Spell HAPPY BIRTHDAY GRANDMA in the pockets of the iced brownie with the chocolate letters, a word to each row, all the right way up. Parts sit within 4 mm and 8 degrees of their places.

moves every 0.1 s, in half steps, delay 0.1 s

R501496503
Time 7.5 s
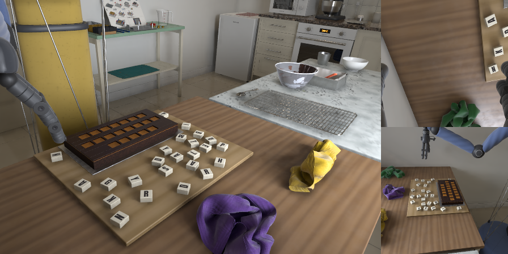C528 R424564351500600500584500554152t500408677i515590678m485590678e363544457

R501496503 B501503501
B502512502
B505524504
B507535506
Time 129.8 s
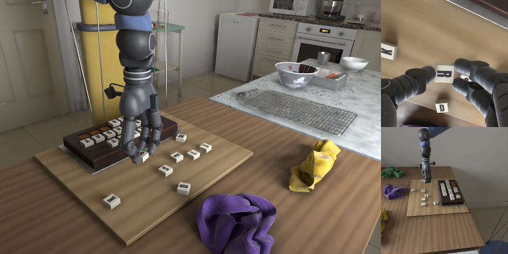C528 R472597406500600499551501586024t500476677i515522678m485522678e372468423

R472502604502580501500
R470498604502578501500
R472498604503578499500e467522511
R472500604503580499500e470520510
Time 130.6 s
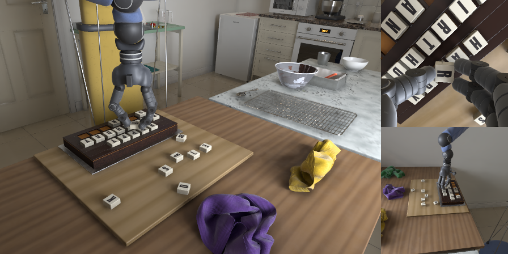C528 R461598446501600499600499496024t500476677i515522678m485522678e360478427

R473506601503578499500e488524511
R475508595503572499500
R481504567502552501500e498512506
R490502539502528501500e502500501
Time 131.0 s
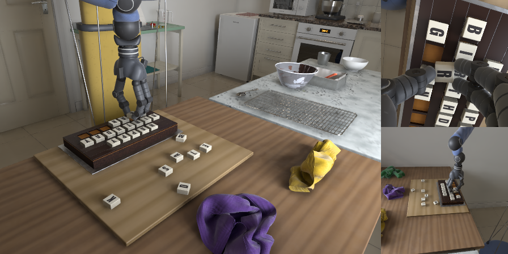C528 R455599466501600499583499444024t500476677i515522678m485522678e358484429

R497500516500512500500e501494498
hold
R501496503502500501500
hold
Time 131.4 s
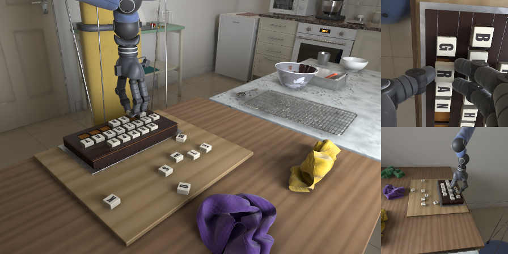C528 R454600471500600499574499433024t500476677i515522678m485522678e359484429

hold
R502504501e501494498
R503512499e503492497
R502514501e504488495
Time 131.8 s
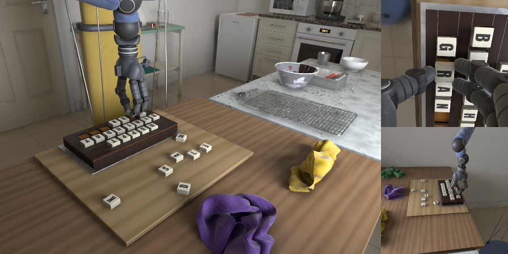C528 R454600471500600500575500433024t500476677i515522678m485522678e360483429

R501510503498502499500e503490497
R499504502e501492498
Rt500505499i500496499m500496499
Rt500502500i500499500m500499500
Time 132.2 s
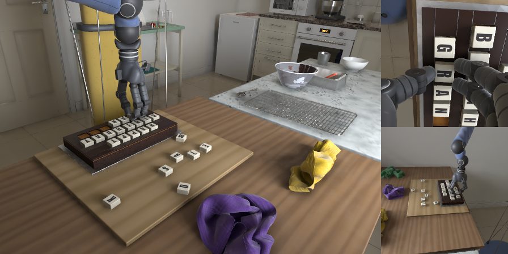C528 R454603470500600499574499433024t500476677i515522678m485522678e362481428

Rt500499500i500501500m500501500
Rt500498500i500502500m500502500
Rt500496500i500503500m500503500
Ri500503500m500503500
hold
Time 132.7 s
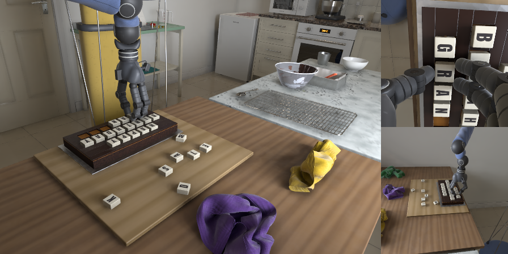C528 R454603471500600499574499433029t500473677i515525679m485525679e362481428

hold
hold
hold
R502488501i500501500
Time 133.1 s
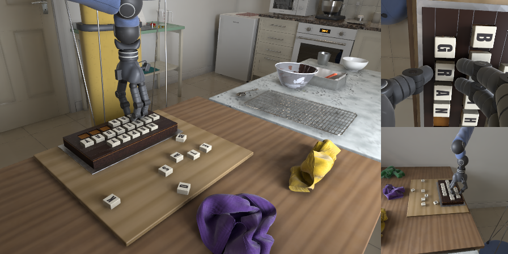C528 R454603471500600500574499433032t500472677i515526679m485527679e362481428

R507476490500498500500t500497500i500504500m500503500
R526474458500492500500t500498499i500503499
R546480424500484500500m500502499
R563486396500480500500e531478489
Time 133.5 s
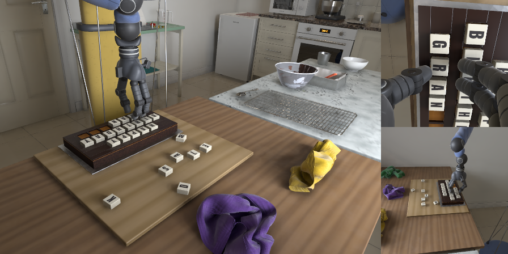C528 R457599464501600500577499436036t500470677i515529678m485529679e363478427

R570492381500478500500e541478488
R572494374499476502500e550480488
R572494376498476499500i500499500e555482490
R572494374498476499500
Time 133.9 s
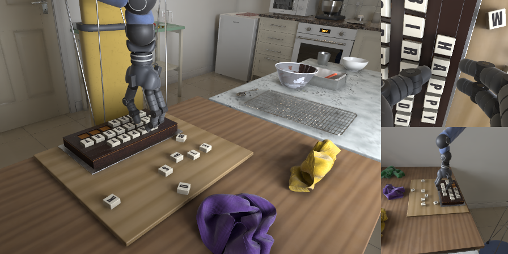C528 R470599443500600501585501448037t500470676i515529678m485529678e371475425

R572496376498476499500
R574500376496476499500e578492497
R572510376496478499500e588494500
R571524378496478499500e601504506
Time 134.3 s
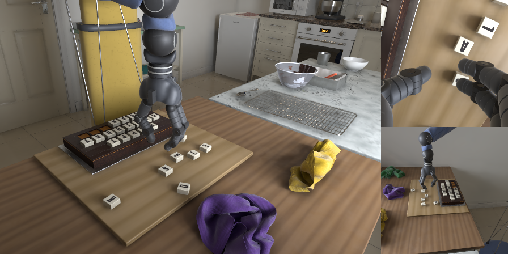C528 R486599416500600501593500463036t500470676i515528678m485529678e386472423

R567532385496478499500e605512513
R549528417496484499500
R528518450496490499500
R510508480
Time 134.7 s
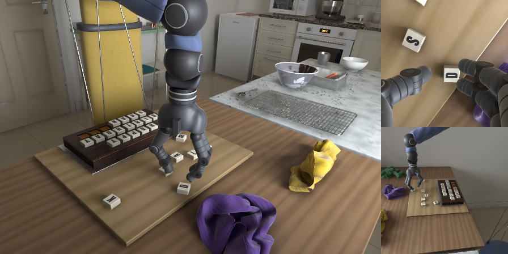C528 R499605392500600501597500477036t500470676i515528678m485529678e406473425

hold
hold
hold
hold
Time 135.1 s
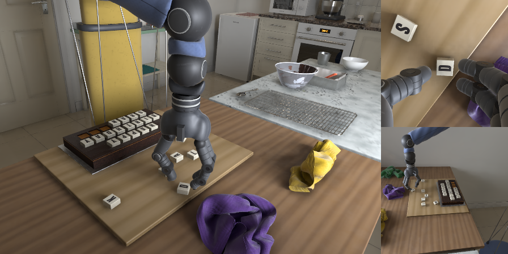C528 R501606389501600500598500479036t500470676i515528678m485529678e408473426

hold
R503498505
hold
hold
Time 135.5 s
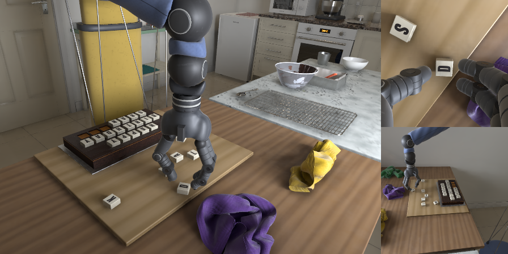C528 R501606389501600500598499479036t500470676i515528678m485529678e409473426

hold
R500510500
R501524498
R500528500
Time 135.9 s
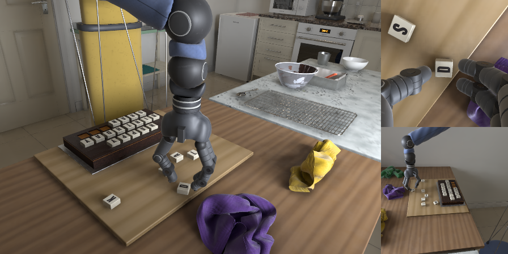C528 R501608389501600500598499479036t500470676i515528678m485529678e409474426

R500518500t500504500i500497500m500496500
R499506502i500496500
Rt500504500m500496500
Rt500504500i500496500m500496500
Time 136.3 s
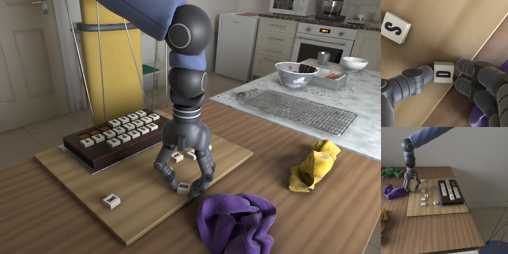C528 R501612389501600500598499479030t500473676i515526678m485526678e411477427

Rt500504500i500496500m500496500
Rt500504500i500496500m500496500
Rt500501500i500501500m500500501
Rt500503499i500499499m500498499
Rt500505498i500497499m500497499
hold
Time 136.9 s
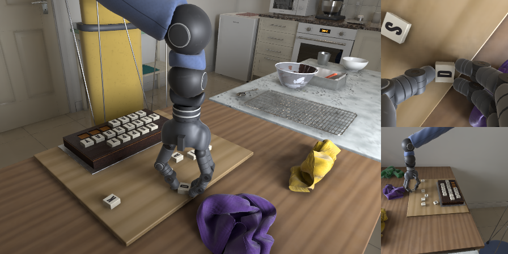C528 R501612389501600500598499479025t500476677i515524678m485523678e411477427

Rm500496499
R499494504i500496499
R497494501
hold
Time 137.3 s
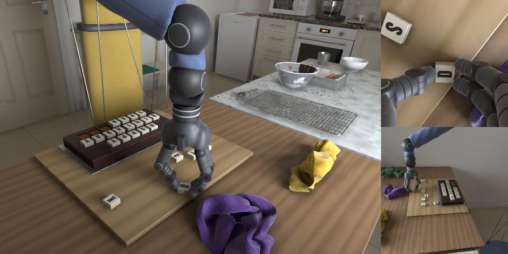C528 R501612389501600500598499479024t500476676i515523678m485523678e410477427

hold
hold
R490470514500488500500
R477444528499470502500
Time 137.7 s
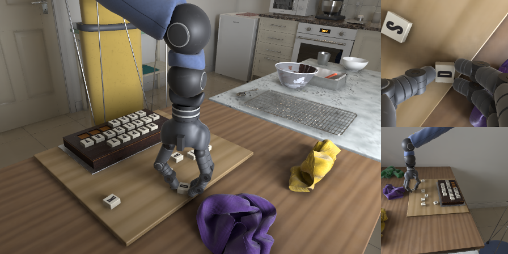C528 R501612389501600500598499480024t500476676i515523678m485523678e410477427

R449426551499440502500e432438475
R426430576500414500500
R407452591500396500500
R403482598501386503500
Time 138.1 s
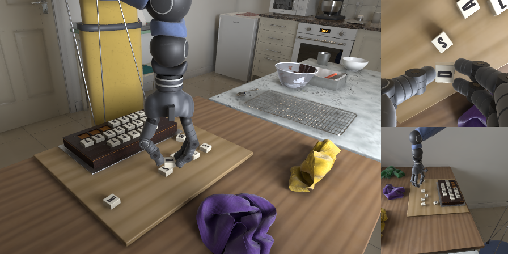C528 R486597403501600498593499537024t500476676i515523678m485523678e389463421

R402498600501382504500e420466494
R403500598501384503500e423464497
R403500598501386503500e422470501
R403500596501388503500e425476504
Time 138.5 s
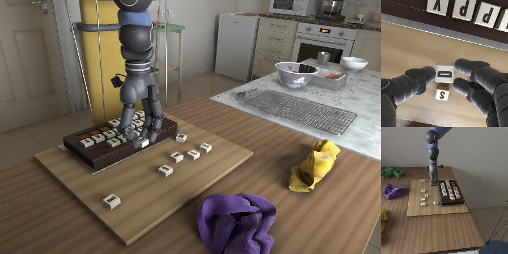C528 R468597420501600499544501590024t500476676i515523678m485523678e376457421

R405502596501390503500e429476505
R406502594501390503500
R411506592501394503500
R415508585499400502500e442494511
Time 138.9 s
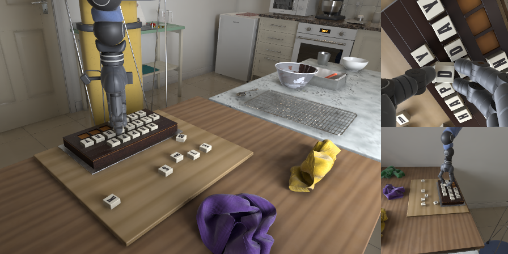C528 R448598439501600499466501594024t500476676i515523678m485523678e361451422

R436508564499424502500e458494508
R463504539501456503500
R486500517501480503500
hold
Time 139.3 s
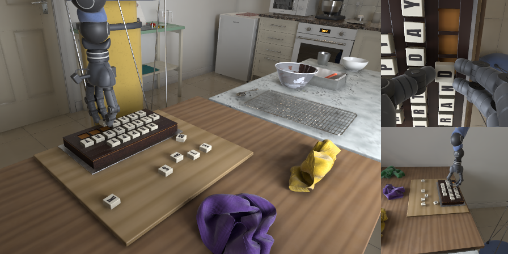C528 R437599451500600499427501568024t500476676i515523678m485523678e352450423

hold
hold
hold
R499504504
R498512506500502500500
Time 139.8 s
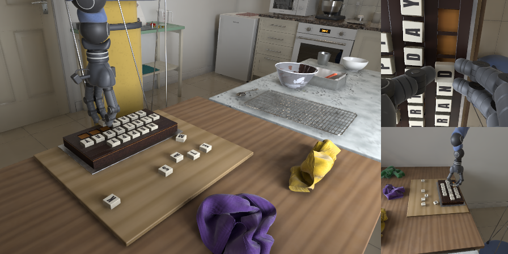C528 R436600451500600500426500567024t500476676i515523678m485523678e352450423

R498514506
R499512504
hold
R499500502t500503499i500497499
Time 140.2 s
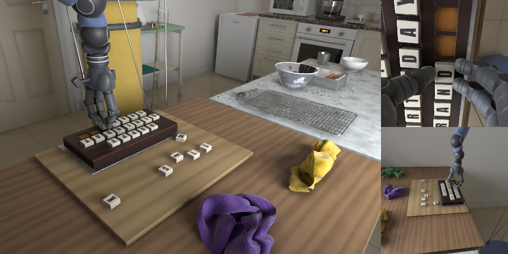C528 R436603451500600500427500568024t500476676i515523678m485523678e353452423

Rt500501500i500499500m500499500
Rt500499500i500501500m500501500
Rt500498500i500502500m500503500
Rt500498500i500503500
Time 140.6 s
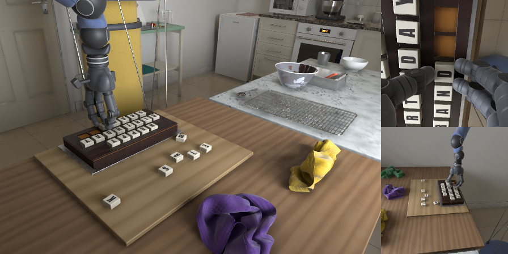C528 R436603451500600500427500568025t500475677i515523678m485523678e352452423

R501498503
Ri500501500
hold
Rm500501500
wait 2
R504478501
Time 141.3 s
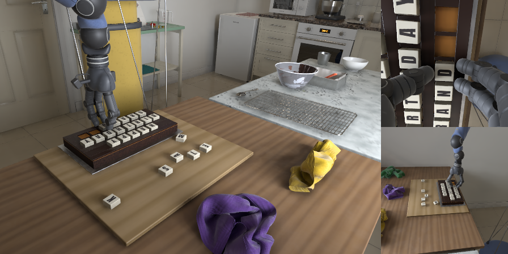C528 R436603451500600500427500568030t500474677i515526678m485526678e353453423

R514460496t500498500i500502500m500503500
R548456479t500497500
R587468462i500502500e570484484
R619482447t500498500e600490481
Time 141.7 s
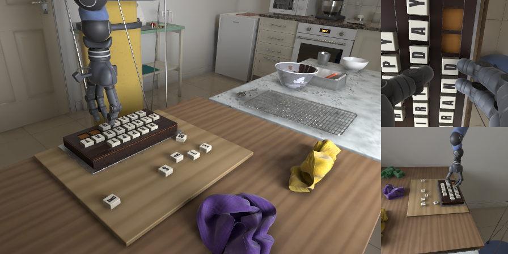C528 R440597449500600500427501568033t500472677i515527678m485528678e354450423

R632494440i500501500e614500485
R633506441e618508490
R632514440e618516497
R630530440499498497500e622530504
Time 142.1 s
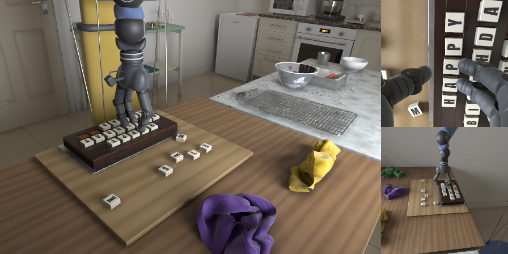C528 R466596436500600500427500568036t500470677i515528678m485529678e378449420

R623544442e616542511
R595538456e595536512
R558526474
R526510489
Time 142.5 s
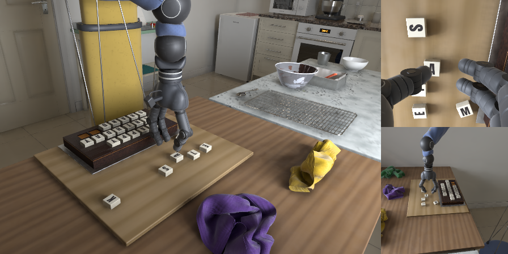C528 R491605425500600501426499567036t500470677i515528678m485529678e402455421

hold
R499496502498500499500
hold
R499500502
